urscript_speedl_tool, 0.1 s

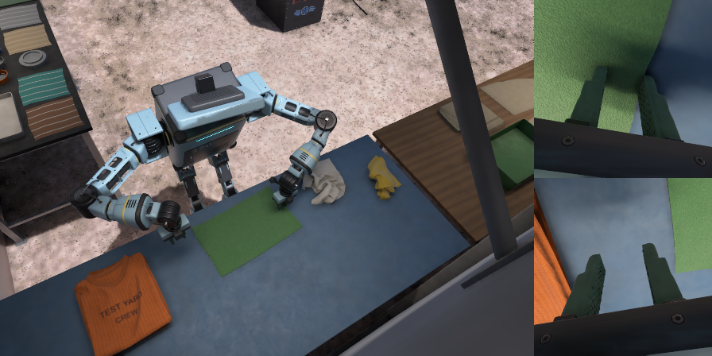R -273 1319 586, 0 100 0, 82 0 57, 37. L 164 1506 853, -6 100 -5, 82 8 57, 31. Base. Camera 2323, 5 83 56, 100 -6 0

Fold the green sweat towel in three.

speedl(in_tool([0.000, 0.000, 0.000, 0.00, 0.00, 0.00]), a=5) # right
rq_move(168) # right
speedl(in_tool([-0.001, -0.010, -0.008, 0.04, 0.08, -0.01]), a=5) # left
rq_move(189) # left
set_base([0.000, 0.000, 0.00])
